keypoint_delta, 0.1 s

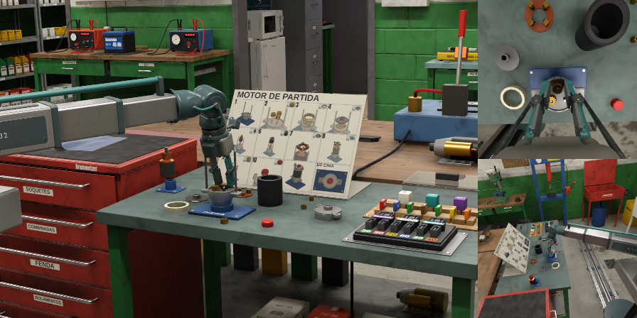R -55 518 2008, 13 96 24, 87 0 -48, 25. Base. Camera 1480, -1 22 97, 100 3 0

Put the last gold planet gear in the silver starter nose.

R500494500494500504506500496 B500500500
